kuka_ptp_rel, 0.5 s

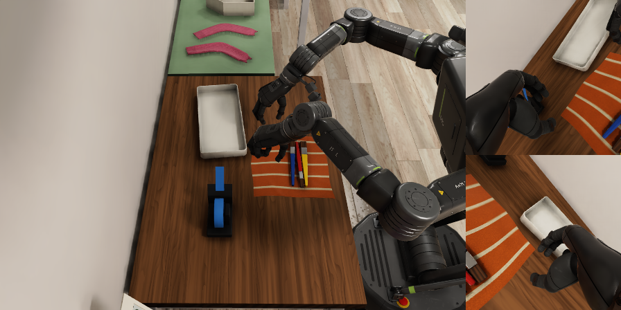R joints 98 41 -85 96 67 -64 39, 603 -141 71, 0 0 -100, 94 34 0, 39, tips 16 19 125, 24 74 125, 6 74 126, -10 40 66, -21 39 60. L joints 110 35 -87 89 77 -68 37, 614 108 159, 1 0 -100, -94 34 0, 39, tips 15 -19 124, 24 -74 125, 6 -74 125, -10 -40 66, -22 -39 59. Torso joints 181. Base. Camera 659 953 1078, 4 -67 -74, -100 -5 -1

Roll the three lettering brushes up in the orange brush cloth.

R: PTP_REL {A1 0.06, A2 0.49, A3 0.05, A4 0.66, A5 -0.10, A6 -0.16, A7 0.39}
R: GRIP(39.2)
L: PTP_REL {A1 0.25, A2 -0.09, A3 -0.01, A4 0.49, A5 -0.18, A6 -0.28, A7 0.54}
L: GRIP(39.7)
SET_base({forward -1.4, left -3.1, turn_left 0.21})
